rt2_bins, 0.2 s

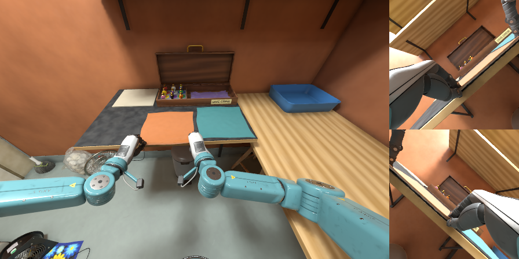R 556 -12 10, 70 10 -71, 70 11 71, 0, tips 15 41 125, 21 51 126, 4 52 127. L 552 196 10, 71 -9 -70, -70 9 -71, 0, tips 16 -40 125, 23 -50 126, 4 -53 127. Base. Head -3 43. Camera 184 -4 426, 73 -4 -68, -5 -100 0

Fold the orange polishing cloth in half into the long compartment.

0 127 127 134 128 128 128 255 128 128 128 128 128 128 128 128 128 128 129 134 128 128 128 255 128 128 128 128 128 128 128 128 128 128 128 128 128 128
